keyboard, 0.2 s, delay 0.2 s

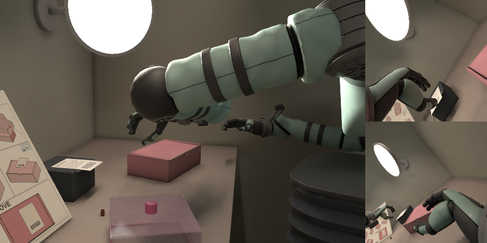R 168 214 1125, -57 3 -82, -82 -4 57, 40, tips 12 13 105, 18 65 105, 4 66 105. L -105 198 893, -60 80 -2, 77 57 -30, 28, tips 12 -19 105, 17 -59 105, 3 -60 105. Base. Camera 1120, 0 17 98, 100 -3 0

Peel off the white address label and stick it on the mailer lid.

R> x1 L> a14 s16 i1 q3 j2
